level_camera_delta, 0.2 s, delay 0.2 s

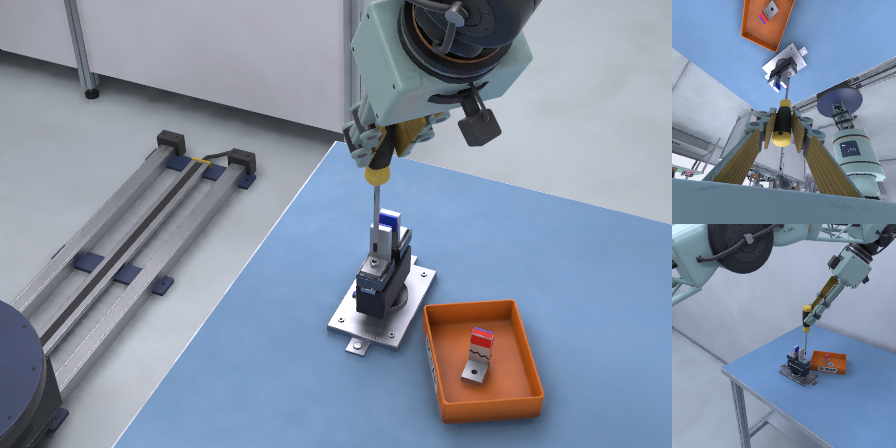R 42 602 830, -19 83 53, -93 2 -36, 32. Camera 881, -1 65 76, 100 1 0

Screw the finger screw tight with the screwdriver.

R500517500500500500468
